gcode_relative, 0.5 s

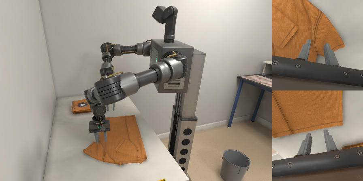R 428 -89 87, -3 0 -100, 100 9 -3, 32. L 463 274 88, -3 1 -100, 100 8 -3, 35. Base. Camera 346 1066 730, -9 -92 -39, -100 8 2

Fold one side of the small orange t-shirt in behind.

T1 G91 G1 X45.5 Y3.7 Z2.5 A0.2 B-1.0 C0.0 S32.3
T2 G91 G1 X60.7 Y-13.3 Z2.4 A-0.2 B-0.6 C0.0 S34.6
